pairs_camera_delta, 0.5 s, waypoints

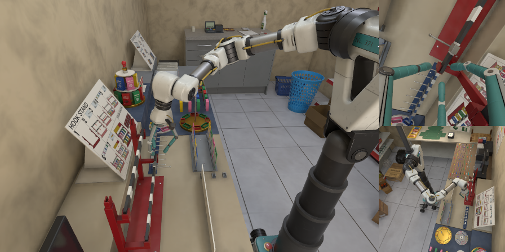R -132 97 907, -18 83 53, -98 -13 -13, 43, tips 0 -31 200, 23 13 200, -23 13 199. Base. Camera 760, 0 -83 -55

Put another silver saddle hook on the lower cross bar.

position x=-22 y=-60 z=+185 rotation rx=+0.1 ry=-0.4 rz=-0.8 grip=-4 thumb thumb_x=+0 thumb_y=+5 thumb_z=+0 index index_x=-1 index_y=+0 index_z=+0 middle middle_x=+1 middle_y=+0 middle_z=+0 | base forward=+0 left=+0 turn_left=+0.0
